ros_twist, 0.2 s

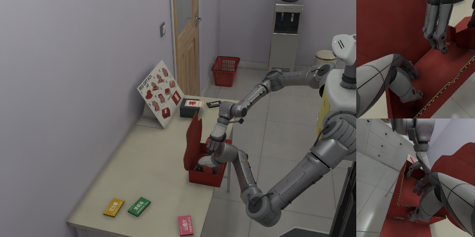R 578 -89 908, 5 17 -98, 28 94 18, 56, tips 13 14 134, 25 86 136, 7 86 135, -12 87 131. L 601 54 868, -1 -3 -100, -97 26 0, 40, tips 14 -21 134, 25 -77 135, 7 -77 134, -11 -80 132. Base. Camera 327 1319 2064, 26 -79 -55, -96 -28 -5

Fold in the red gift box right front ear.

right_twist: {linear: {x: -0.060, y: 0.131, z: -0.005}, angular: {x: 0.00, y: -0.01, z: 0.20}}
right_gripper: {position: 0.053}
right_thumb: {thumb_x: 0.003, thumb_y: 0.006, thumb_z: 0.001}
right_index: {index_x: 0.000, index_y: 0.000, index_z: 0.000}
right_middle: {middle_x: 0.000, middle_y: 0.000, middle_z: 0.000}
right_ring: {ring_x: 0.000, ring_y: 0.000, ring_z: 0.000}
left_twist: {linear: {x: 0.000, y: 0.002, z: 0.000}, angular: {x: 0.00, y: 0.00, z: 0.00}}
left_gripper: {position: 0.024}
left_thumb: {thumb_x: 0.000, thumb_y: -0.005, thumb_z: -0.001}
left_index: {index_x: 0.001, index_y: 0.002, index_z: 0.003}
left_middle: {middle_x: 0.000, middle_y: 0.000, middle_z: 0.000}
left_ring: {ring_x: 0.000, ring_y: 0.000, ring_z: 0.000}
cmd_vel: {linear: {x: 0.000, y: 0.000}, angular: {z: 0.00}}
